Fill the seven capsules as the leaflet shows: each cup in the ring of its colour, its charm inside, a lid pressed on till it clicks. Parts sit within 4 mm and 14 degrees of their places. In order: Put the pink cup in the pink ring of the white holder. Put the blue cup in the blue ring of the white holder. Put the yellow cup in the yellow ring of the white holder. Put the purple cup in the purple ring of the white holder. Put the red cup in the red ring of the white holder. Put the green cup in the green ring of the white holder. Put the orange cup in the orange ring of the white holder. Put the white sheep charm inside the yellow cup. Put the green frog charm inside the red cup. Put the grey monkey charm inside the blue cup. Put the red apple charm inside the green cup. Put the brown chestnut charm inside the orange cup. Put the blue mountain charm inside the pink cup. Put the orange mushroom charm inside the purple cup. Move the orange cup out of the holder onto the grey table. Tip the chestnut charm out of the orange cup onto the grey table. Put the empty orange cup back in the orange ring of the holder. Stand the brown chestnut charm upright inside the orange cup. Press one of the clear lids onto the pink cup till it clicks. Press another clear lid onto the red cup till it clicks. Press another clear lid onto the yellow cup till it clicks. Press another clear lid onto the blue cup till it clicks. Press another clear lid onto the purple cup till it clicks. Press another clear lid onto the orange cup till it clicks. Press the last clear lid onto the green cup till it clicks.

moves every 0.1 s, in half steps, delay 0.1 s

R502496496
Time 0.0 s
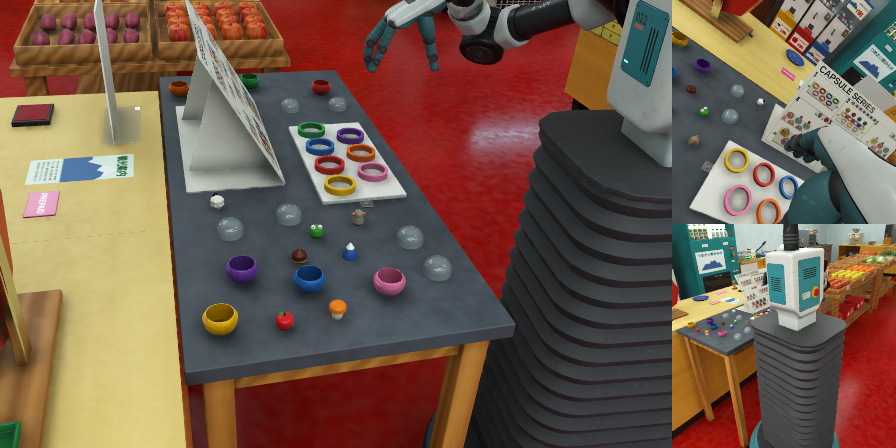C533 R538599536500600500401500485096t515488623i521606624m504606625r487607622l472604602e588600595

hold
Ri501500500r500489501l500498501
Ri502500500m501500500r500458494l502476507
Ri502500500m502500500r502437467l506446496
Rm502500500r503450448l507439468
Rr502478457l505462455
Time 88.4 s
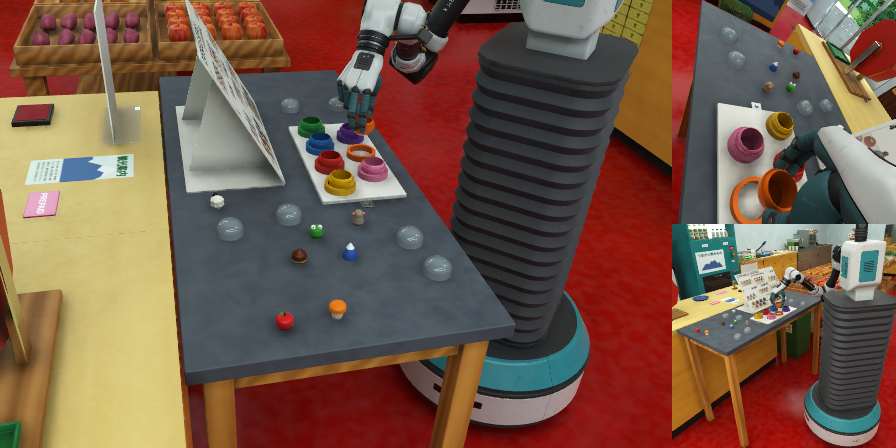C533 R523640560500600500463500407041t515517624i523572625m506573625r490543556l478542551e560633646

R502550500
R502538500
R502526498
R502514498
Rt502511499i499495499m500494499
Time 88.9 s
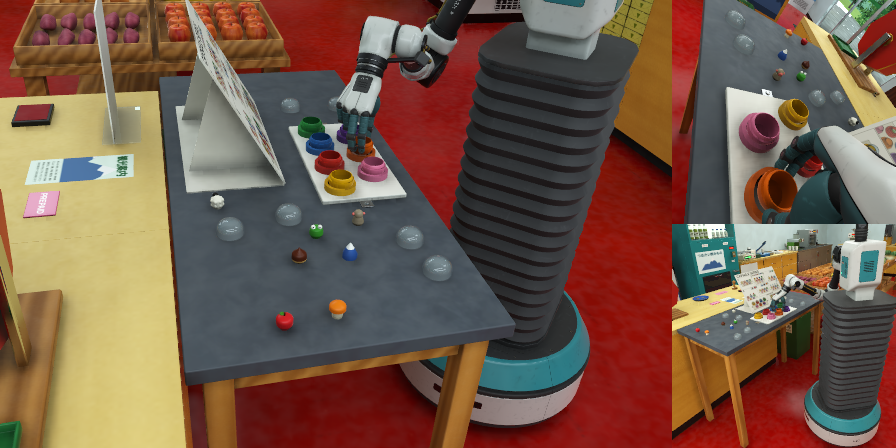C533 R523651560500600500463500407041t515517624i523572625m506573625r490543556l478542551e566635647

R502500500t501504500i500498500m500498500
R502500500t500499500i500501500m500501500
Rt499497500i500503500m500503500
Rt499496500i500505500m500505500
Rt500494500i500509500m500509500r500498503l500499504
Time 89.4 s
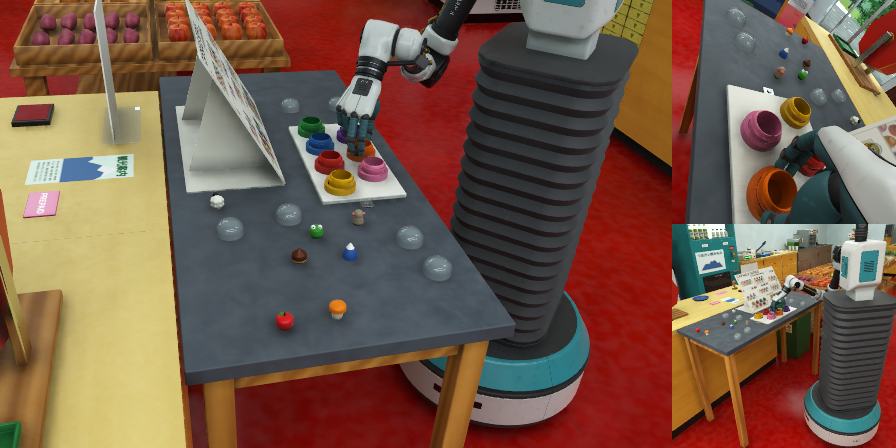C533 R523652561500600500463500407046t515514624i523575626m507575625r490543556l478542551e566635647

Rt500497500i500507500r500497504l500499503
Rt500499500r500498506l501498506
Rt500501500m500501500l501499503
R504494498m500499500l500500503
R504484498r500500502l500500502
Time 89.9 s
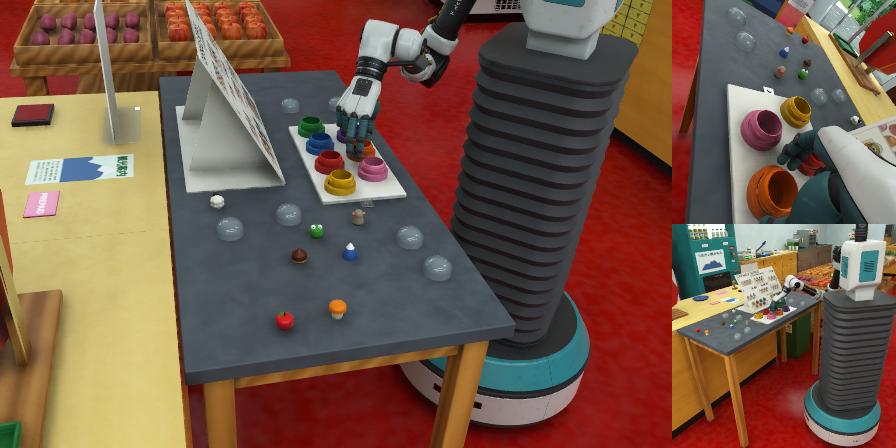C533 R523652561500600500463500407057t515511624i523583626m507583625r490540563l478539557e566635647

R502472498r500500502l501499502
R500468500r500500502l501500501
R502472500r500500502l501500501
R502482500
hold
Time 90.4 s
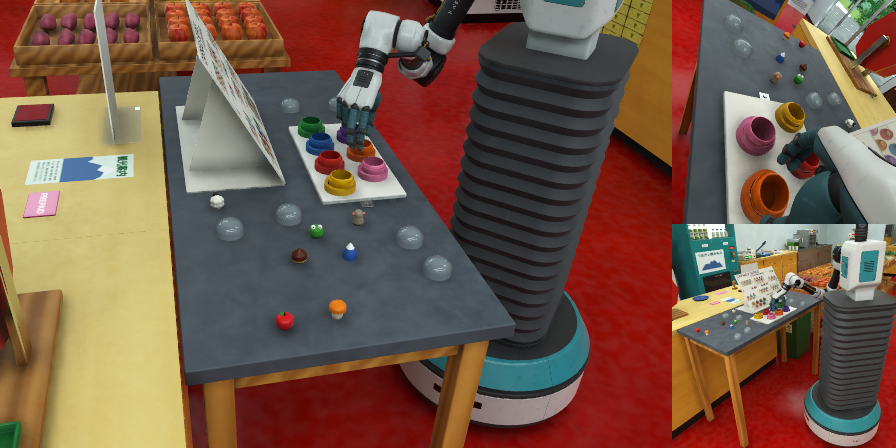C533 R524646560500600500463500407057t515511624i523583626m507583625r490540565l479539559e563634647

R502496498
hold
hold
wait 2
R502498498
hold
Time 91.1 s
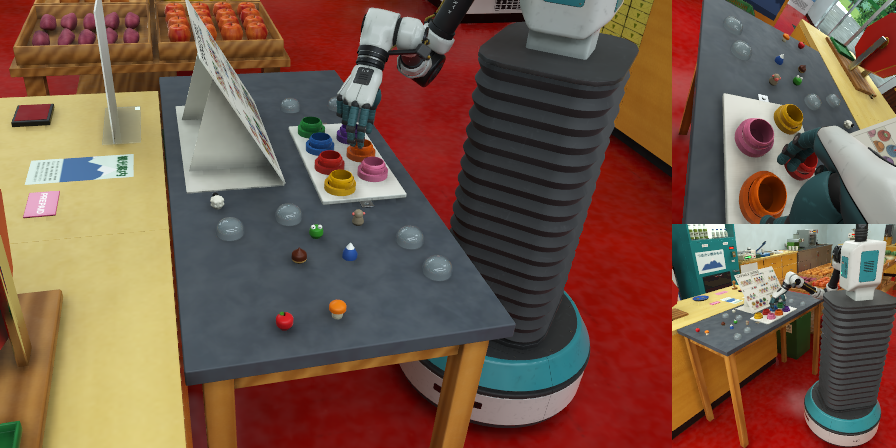C533 R524646560500600500463500407057t515511624i523583626m507583625r490540566l479539559e563634646

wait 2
Ri500501500m500499500
Rt500495501i498507501m499488495
Rt500486501i495515501m498470480
Rt500480499i494519499m499465462
Rt501483498i494514497m501476460
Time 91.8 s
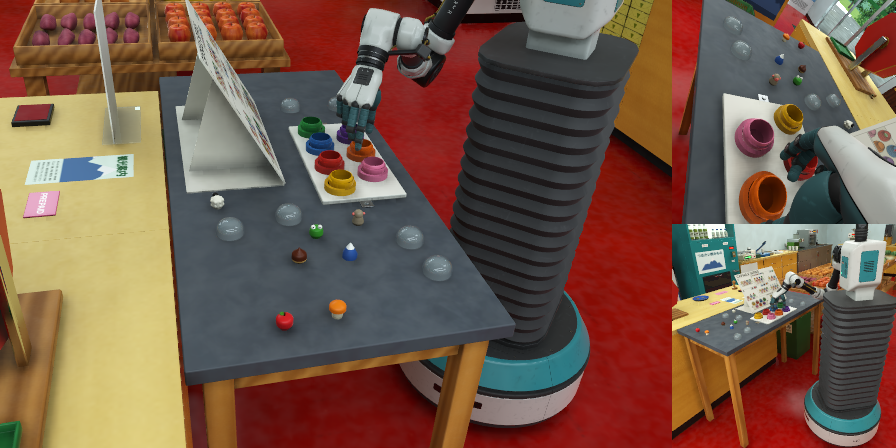C533 R524646560500600500463500407063t515497625i519599626m505552604r490540566l479539559e563634646

hold
Rt500496499
Rm500500494
hold
hold
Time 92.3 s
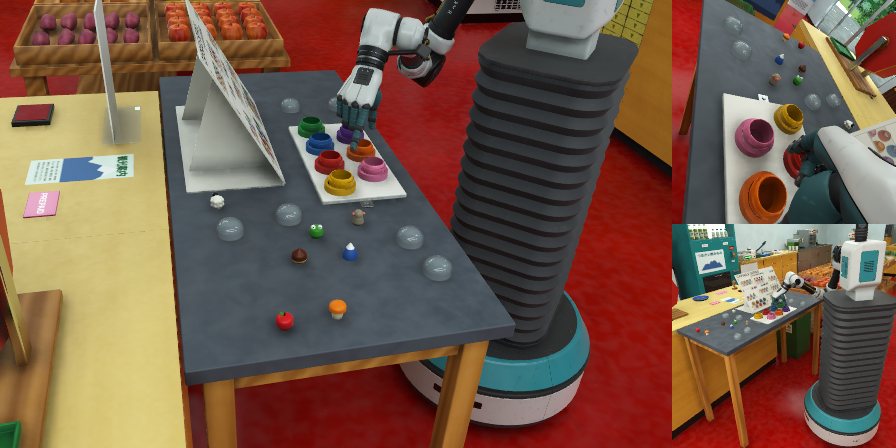C533 R524646560500600500463500407072t515488623i515605624m506544575r490540566l479539559e563634646

R488490482502502504500t500511501i500489501
R471484464504504506500
R451486437504506510500t500513500i500488499
R437494419506508512500t500510496i500487489
R429498409506508514500t500512490i500485483
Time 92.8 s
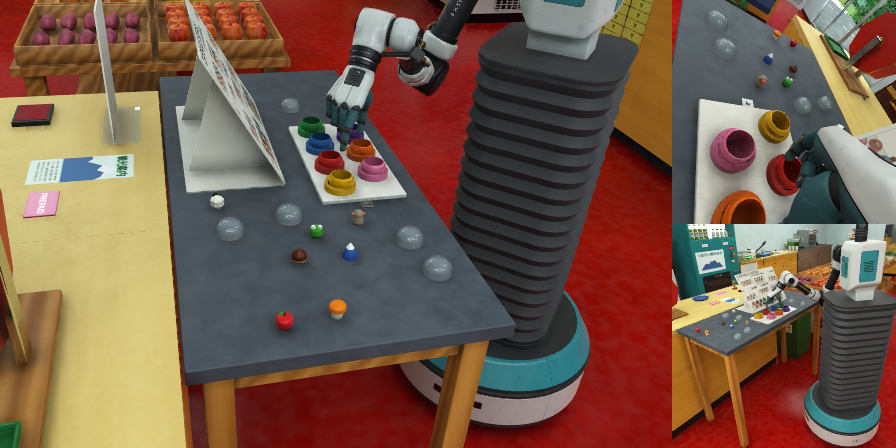C533 R514644549494600503460500409047t515504623i515587622m506544574r490540566l479539559e564635627

R427496409506508514500t501512483i501489485
R427498411506508514500t501509486i501491493
R427500411506510514500t501510492i501497498
R427506411506510516500t500503498i501496500
R429510413506508516500t500503500i500499500
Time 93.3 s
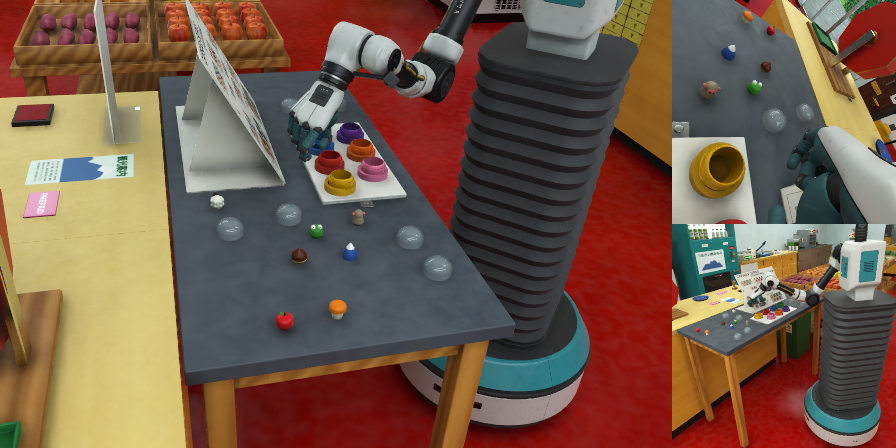C533 R494645526484598510453501412024t517520607i517574608m506544574r490540566l479539559e561625599

R435514421506508514500t500504499i501495499m500500499r500500499l500500499
R441516429504506512500t500503500i500499500m501500500r501500500l500500501
R453516443504506512500t500504498i501494498m500500499r500500499l500500499
R465514455502504510500t500510497i501490496m500500497r500500497l500500497
R480510472t500499500i499502500m500500501r500500501l501500500
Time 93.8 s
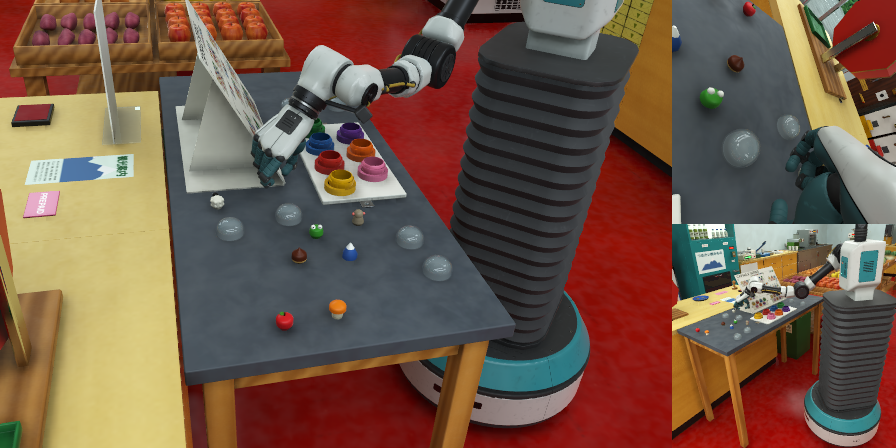C533 R480650509476596516448501415014t517526605i518566605m506544573r490540564l479539558e556609582

R492502490500502504500i499506502m500500501l500500501
Rm500500502r500500502
R502496502l500500501
hold
hold
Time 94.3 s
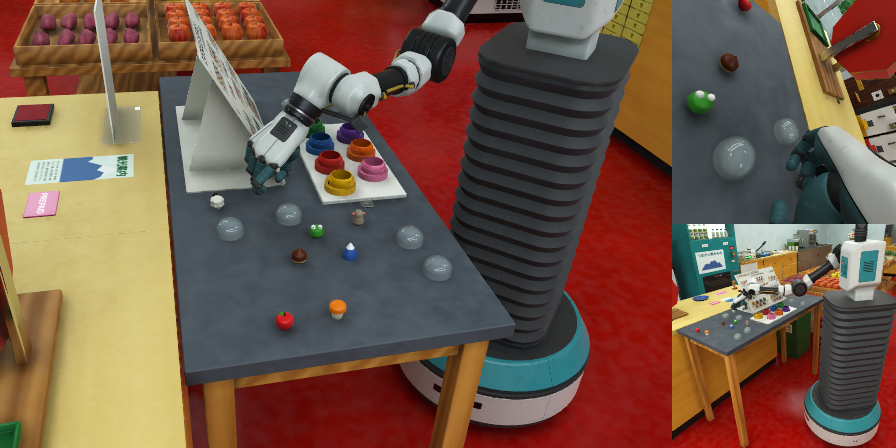C533 R479650508475595516447500415020t517522606i517572607m506544574r490540566l479539560e556607580

B503504496
B507510491
R504496498500500500500 B513517484
B518523478
B523529472
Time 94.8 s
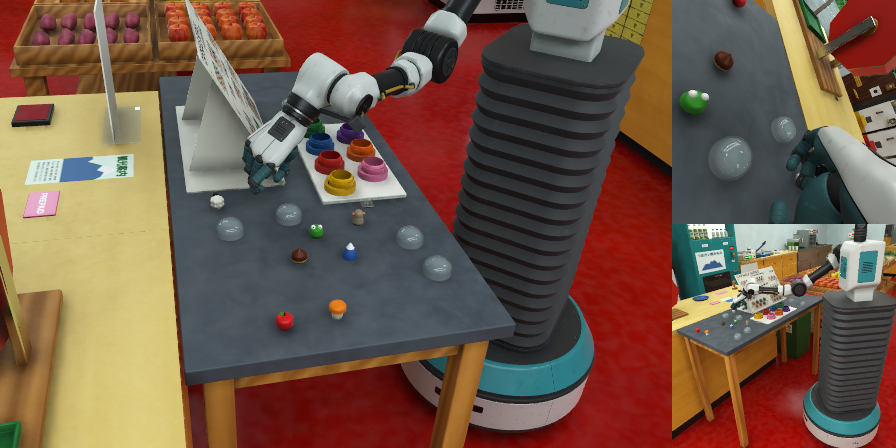C533 R477650508476596516444500417020t517522606i517572607m506544574r490540566l479539560e558607576

B527534466
R500498502 B532540461
B536544456
B539548453
B542551450
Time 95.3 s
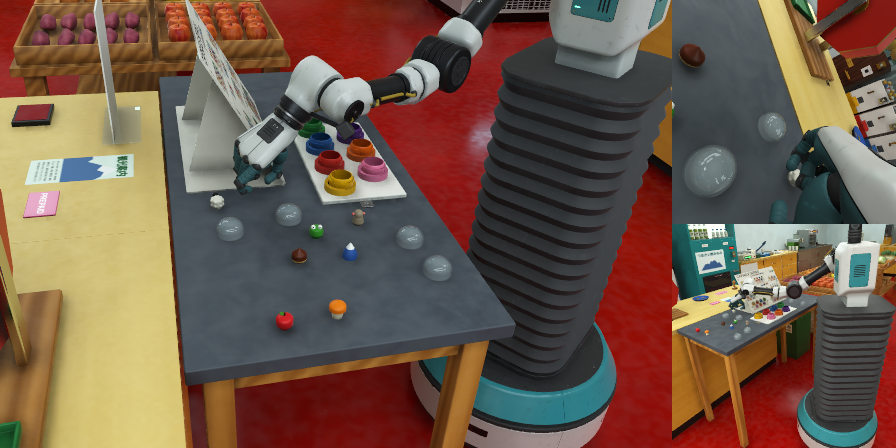C533 R472650506478596520432500426020t517522606i517572607m506544574r490540566l479539560e561607562

B544554447
B546555445
B546555445
B547556444
B546555444
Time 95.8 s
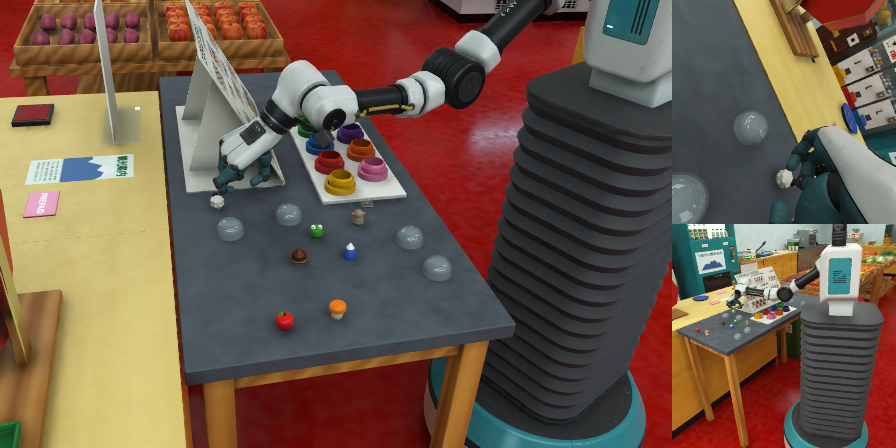C533 R465650505483596524419500441020t517522606i517572607m506544574r490540566l479539560e563607543

B545555445
B543553448
B541550451
B538546454
B534541459
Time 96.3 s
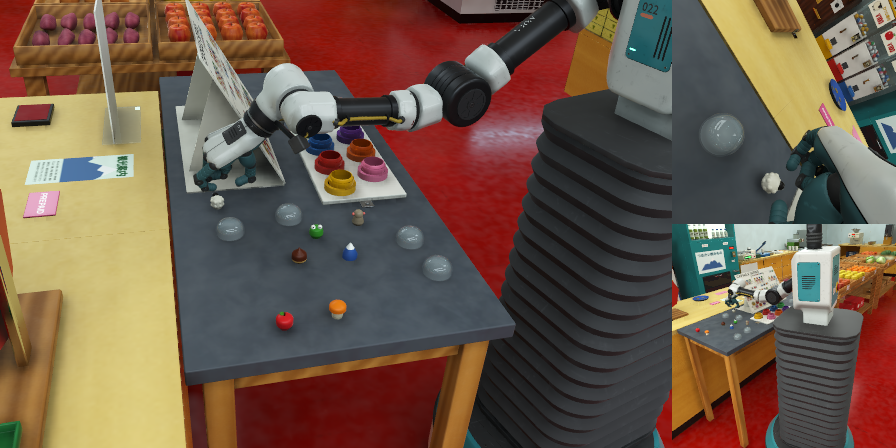C533 R459650505487596527410500456020t517522606i517572607m506544574r490540566l479539560e563607527

B530538463
B525532469
B520526474
B516520480
B511514487
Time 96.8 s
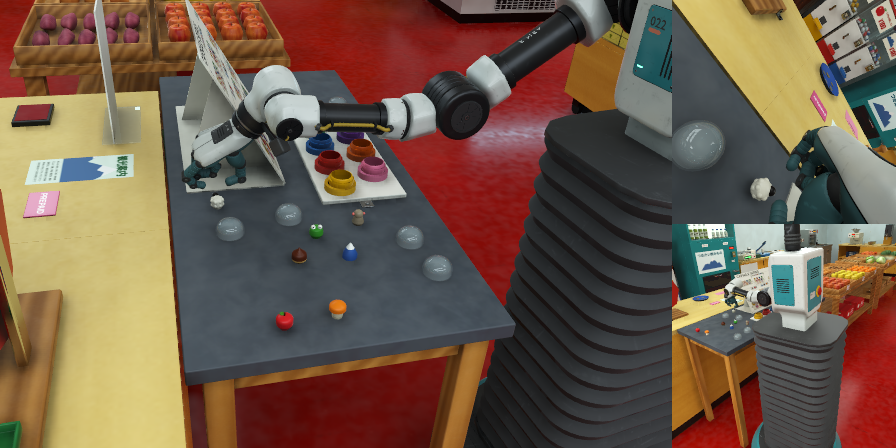C533 R454650507491596528405500467020t517522606i517572607m506544574r490540566l479539560e560608515

B505507494
hold
hold
hold
hold
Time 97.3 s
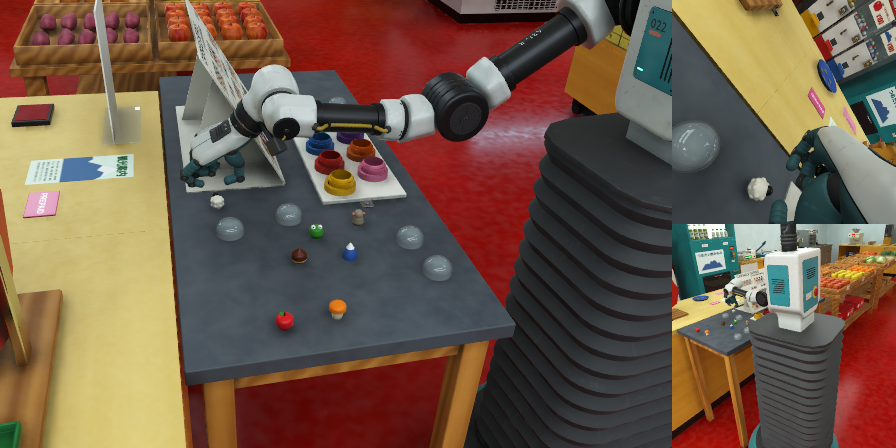C533 R454650508491596528405500469020t517522606i517572607m506544574r490540566l479539560e559608513

hold
hold
hold
hold
R504510500
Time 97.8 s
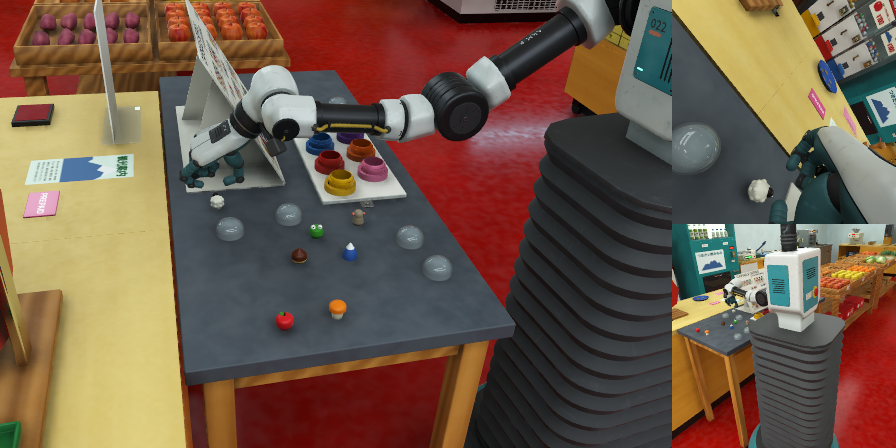C533 R454650507491596528405500469020t517522606i517572607m506544574r490540566l479539560e559607512

R506526500
R506534500
R506530500
R504524498
R504520498t500505500i500495500
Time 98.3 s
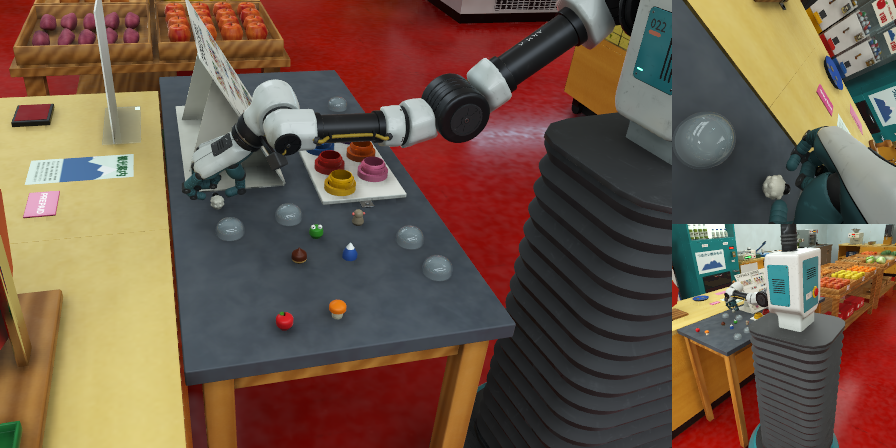C533 R454658507491596528405500469020t517522606i517572607m506544574r490540566l479539560e560608513

R502508498
R502502500i501495500
Rt501502500i501495500
Ri501495500
Rt500497500i500495500
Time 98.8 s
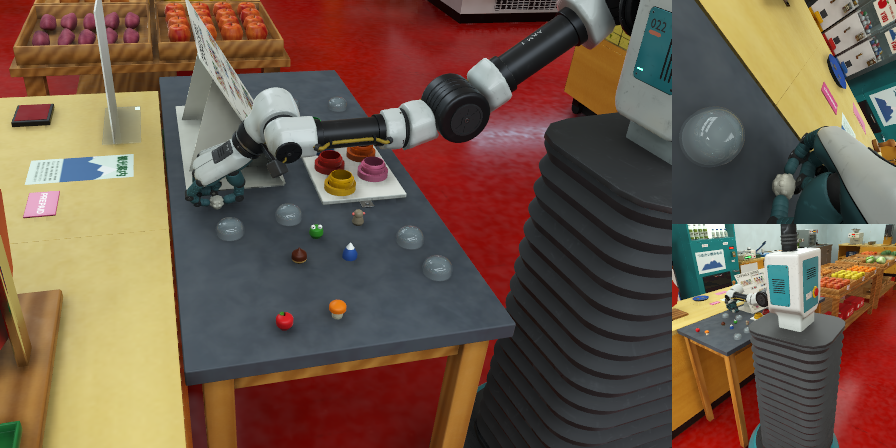C533 R454660507491596528405500469012t517527606i518564608m506544574r490540566l479539560e560608512

Rt500499499i500499499
Rt500503499i500498499m500500498r500500498l500500498
Rt501507498i501497498m500500497r500500497
Rt500506499m500500497r500500497l501500497
Rt500506499i501494498m500500497r500500497
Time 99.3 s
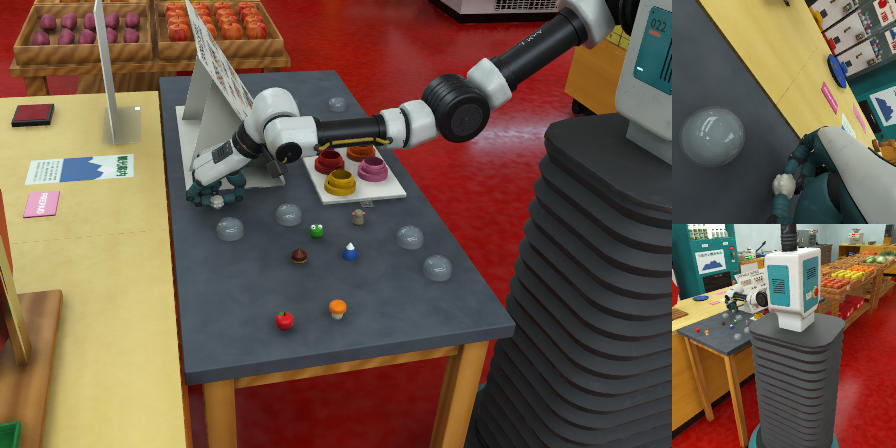C533 R454660507491596528405500469010t518528606i518564607m506544571r490540563l479539557e560608513

Ri501493498m500500497r500500497l501501497
R504494500m500500497r500500497
Ri501493497m500500497r500500497l500500498
R504496500m500500497r500500497l500500498
hold
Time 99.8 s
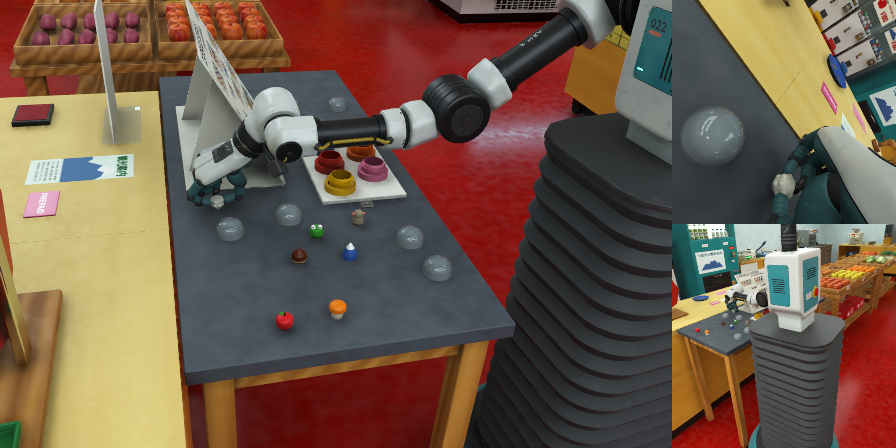C533 R454660507491596528405500469010t517529607i518563608m506544567r490540559l479540554e560608513

Rm500500497r500501498l500501498
hold
R504484498500494500500
R504466498500488500500m500501499r499501499l500501499
R508450488500480500500
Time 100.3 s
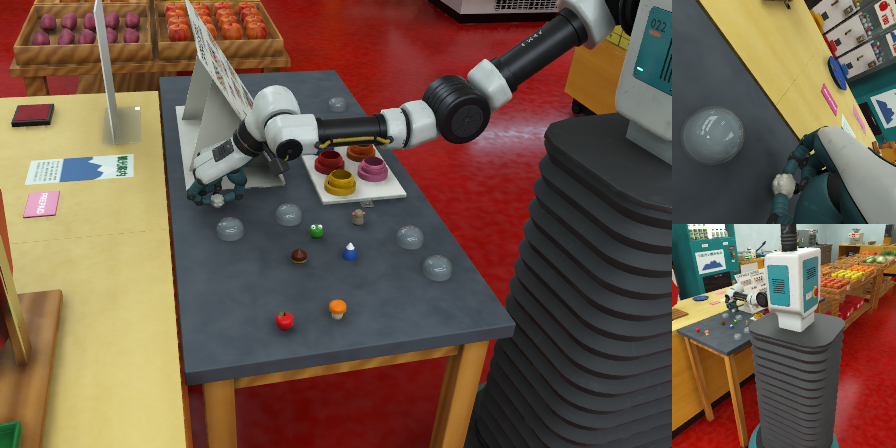C533 R455657507490596528406500465010t517529607i518563608m506544564r490541557l479541552e560609513

R518448468500472500500
R529454446498466500500m500501499r500502499
R533466430498464500500
R537480421500464500500
R541488411500466500500
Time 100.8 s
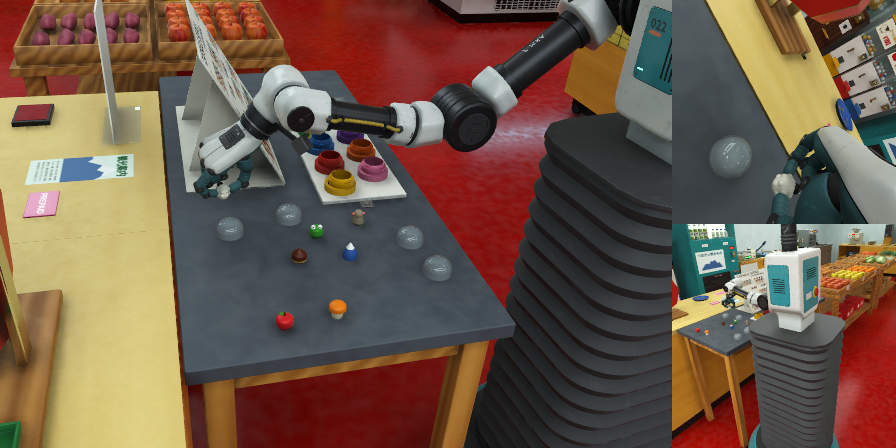C533 R461648494482596523420500440011t517529607i518563608m506545562r490543556l478542551e565613511

R541498411500468500500
R539508415500470500500
R537518423500470500500
R533520432500468500500
R527518444500472500500
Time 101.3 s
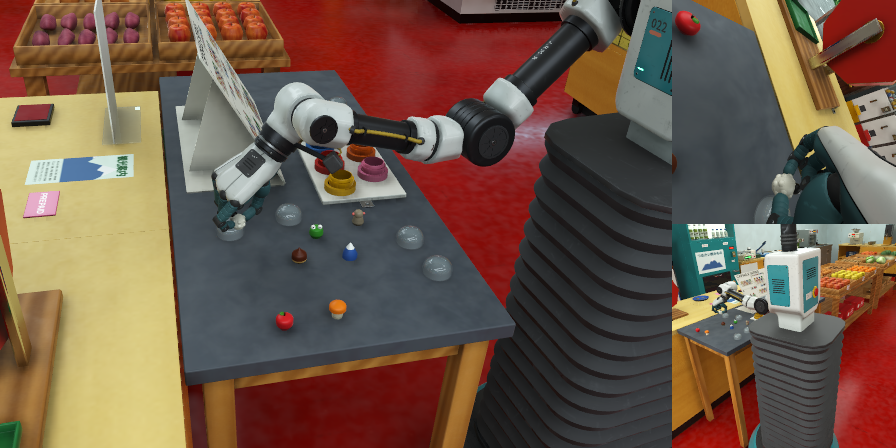C533 R469651474477595518437500422011t517529607i518563608m506545562r490543556l478542551e569615503

R521514458498480500500
R514508472498488500500
hold
hold
hold
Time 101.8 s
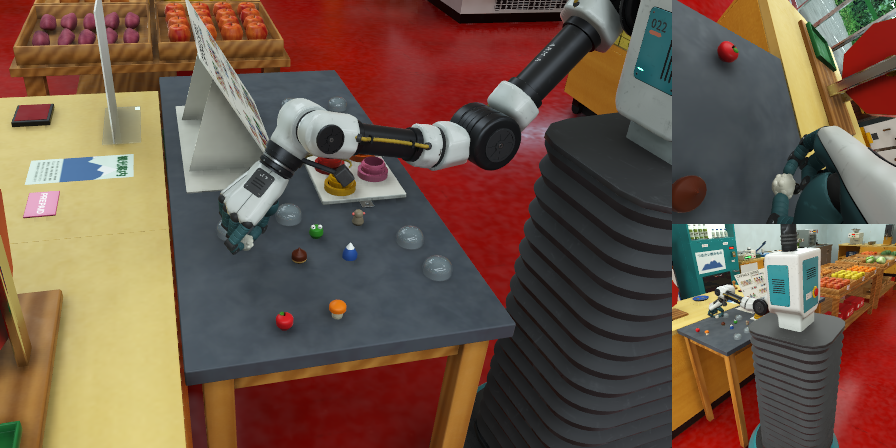C533 R472654467475596515448499415011t517529607i518563608m506545562r490543556l478542551e571615500

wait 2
R500510498502500498500
R500524498
R500528500
R502522500
R502512500
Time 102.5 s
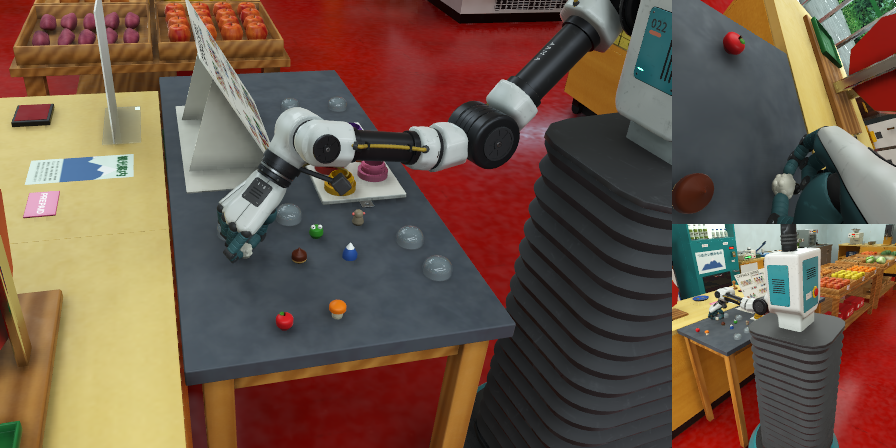C533 R472659467476596515448500415011t517529607i518563608m506545562r490543556l478542551e570614500

Rt500504498i501494497
R502500498t500501499i500498499
Rt500499500i500501500
Rt500496501i500503500
Rt499494500i499505500
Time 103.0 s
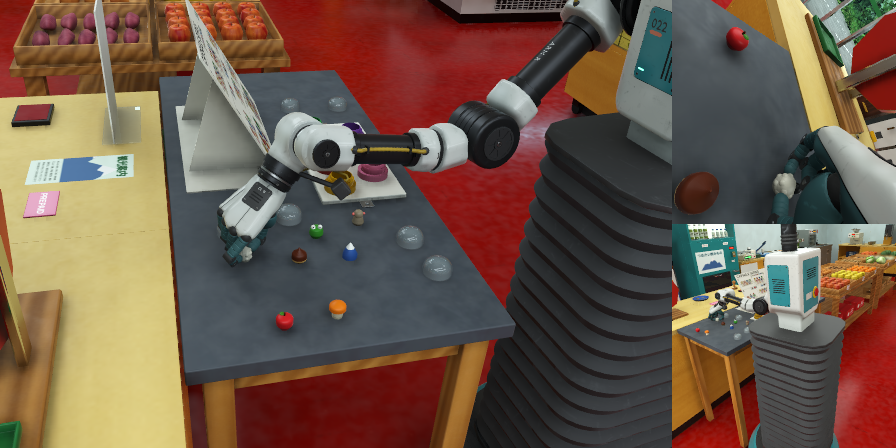C533 R472660467475596515448500415013t517527607i518565608m506545562r490543556l478542551e570614500

Rt499492501i499508499m500499505r500498504l500500503
Rt499496500i499506500m500499506r500499504l500499503
Rt500499500i500502500m500500506r500498507l501498506
R502492500500504500500m500500506r500499504
R502488500496510498500m500499505r500500503l500500503
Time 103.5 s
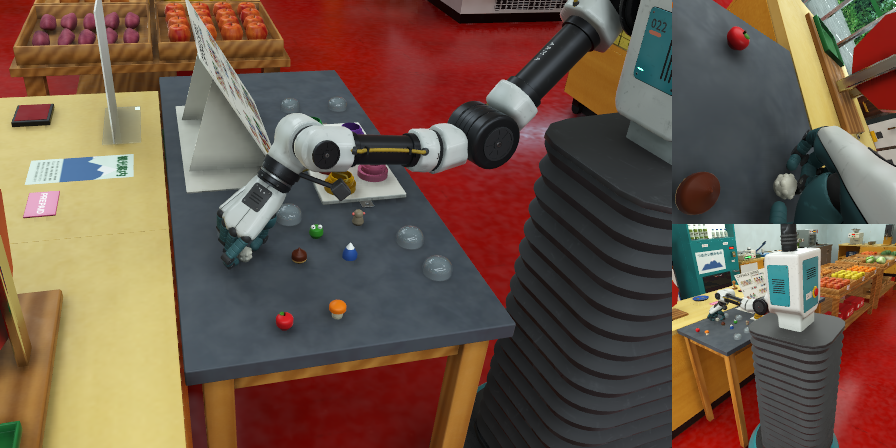C533 R472660467476596516447500415022t516521607i517572608m506545570r490541563l479540557e571615500

R502482500492518494500m500499504r500500502l500500502
R500476500490526490500r500500502
R500470500488530488500m500500501r500500502
R500470500488530488500r500500502l500499501
R500470500488530488500
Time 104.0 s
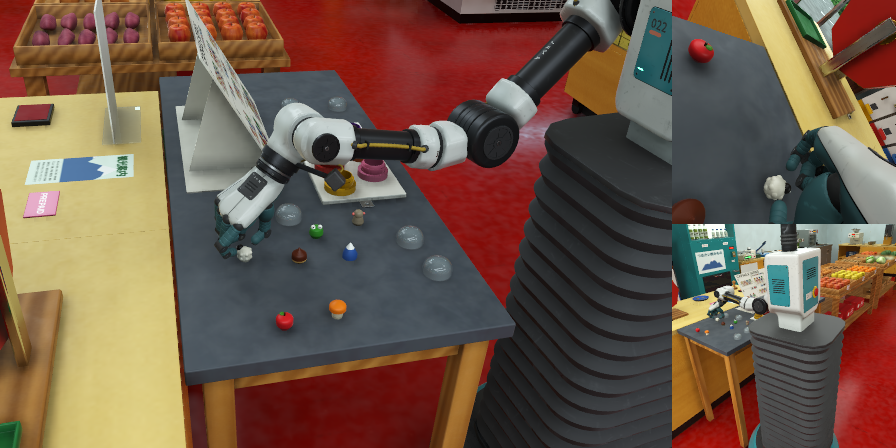C533 R472655467487599511430499429021t516522607i517572608m506544574r490541565l479539559e570613500

R500472500488532488500
R502472500488530490500
R504474500488528490500
R504476500490524492500
R504480500492518494500
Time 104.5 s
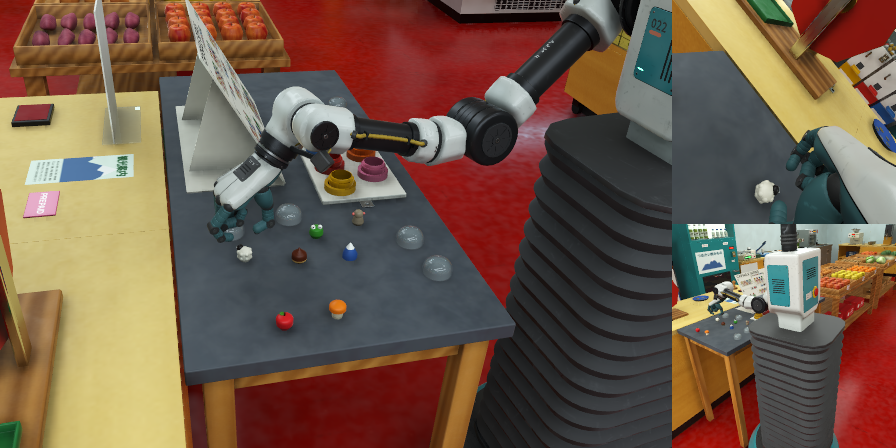C533 R472649467498600502414500449021t516522607i517572608m506544574r490541566l478539560e569612499

R504486498496510498500
R504492498498504500500
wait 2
R502496500
R502498500500502500500
R500504500500508500500
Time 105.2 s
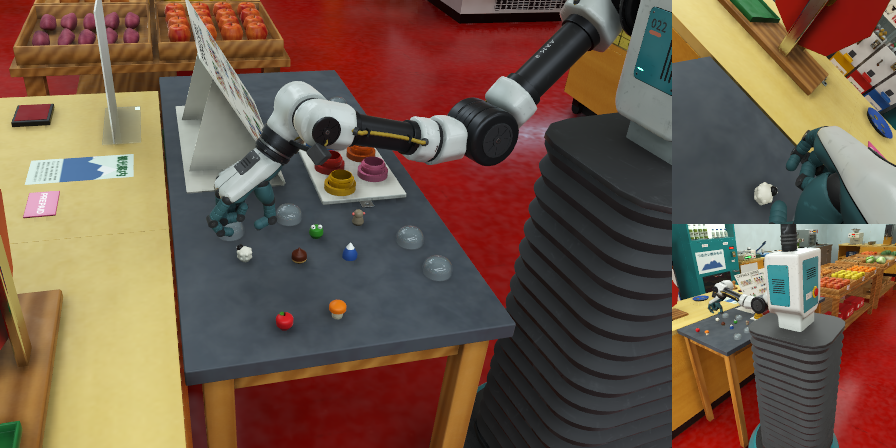C533 R472648467500600500412500453021t516522607i517572608m506544574r490541566l478539560e569612499

R500512498500512500500
R500528498500512500500
R500538500500508500500
R502538500
R502526500t501505500i501495500
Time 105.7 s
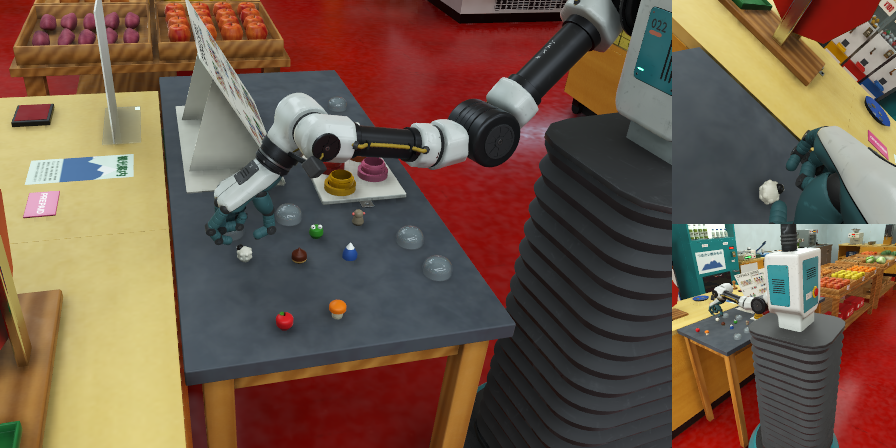C533 R472655467500600500408500460021t516522607i517572608m506544574r490541566l478539560e570613498

R502514498
Ri500495500
R502498500i500495500
Rt500502500i500495500
Ri501495500
